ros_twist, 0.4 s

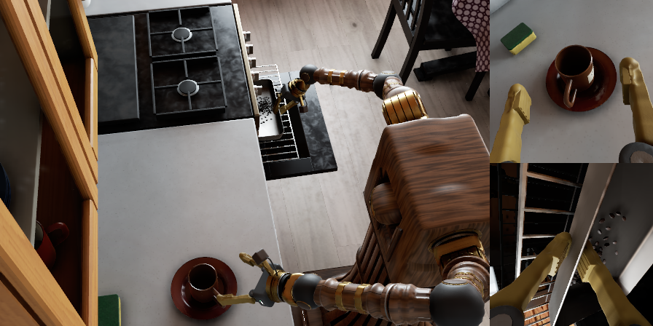R 287 -679 631, 50 0 -87, 87 0 50, 3. L 559 160 1077, 69 -47 -55, -56 -83 0, 100. Camera 615 691 2330, -8 -56 -83, -99 14 0

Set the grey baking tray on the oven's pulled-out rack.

right_twist: {linear: {x: 0.001, y: -0.001, z: -0.026}, angular: {x: 0.00, y: 0.00, z: 0.00}}
right_gripper: {position: 0.000}
left_twist: {linear: {x: 0.000, y: 0.000, z: 0.000}, angular: {x: 0.00, y: 0.00, z: 0.00}}
left_gripper: {position: 0.100}
